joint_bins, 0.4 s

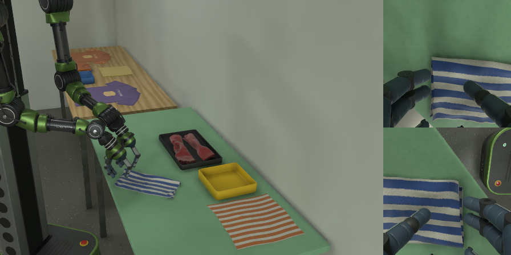R joints -21 -3 85 -13 -39 -153, 496 -65 54, 6 11 -99, -100 -5 -7, 40, tips 0 -29 146, 12 28 147, -12 28 147. L joints -29 -1 82 -25 -43 -134, 492 26 54, 8 -10 -99, 100 4 7, 40, tips 0 29 146, 12 -28 146, -12 -28 147. Torso joints 840. Base. Camera 1187 -1470 1014, -23 87 -43, 96 27 3

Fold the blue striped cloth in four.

125 131 111 117 141 140 80 128 128 128 128 128 128 128 128 128 127 133 109 121 138 138 81 128 128 128 128 128 128 128 128 128 128 128 128 128
